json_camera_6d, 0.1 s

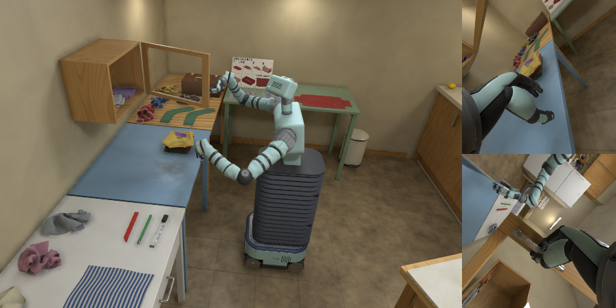R -153 -391 2044, -95 27 -18, 30 53 -80, 0, tips 12 38 102, 18 41 105, 3 37 102. L -185 32 1962, -9 76 64, 32 63 -71, 42, tips 12 -12 104, 18 -67 105, 4 -67 105. Base. Camera 1227, 5 -84 -54
{"right": {"position": [-0.153, -0.391, 2.044], "rotation": [0.122, 0.807, 0.578, 0.298, 0.526, -0.797], "gripper": 0.000, "thumb": [0.012, 0.038, 0.102], "index": [0.018, 0.041, 0.105], "middle": [0.003, 0.037, 0.102]}, "left": {"position": [-0.185, 0.032, 1.962], "rotation": [0.945, -0.139, 0.296, 0.315, 0.631, -0.709], "gripper": 0.042, "thumb": [0.012, -0.012, 0.104], "index": [0.018, -0.067, 0.105], "middle": [0.004, -0.067, 0.105]}, "base": [0.000, 0.000, 0.000]}

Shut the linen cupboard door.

{"right": {"position": [-0.161, -0.377, 2.021], "rotation": [0.116, 0.812, 0.573, 0.264, 0.531, -0.805], "gripper": 0.000, "thumb": [0.017, 0.066, 0.084], "index": [0.015, 0.017, 0.091], "middle": [0.005, 0.032, 0.099]}, "left": {"position": [-0.184, 0.032, 1.962], "rotation": [0.945, -0.139, 0.296, 0.315, 0.632, -0.708], "gripper": 0.043, "thumb": [0.013, -0.012, 0.105], "index": [0.018, -0.067, 0.105], "middle": [0.003, -0.067, 0.105]}, "base": [0.000, 0.000, 0.000]}
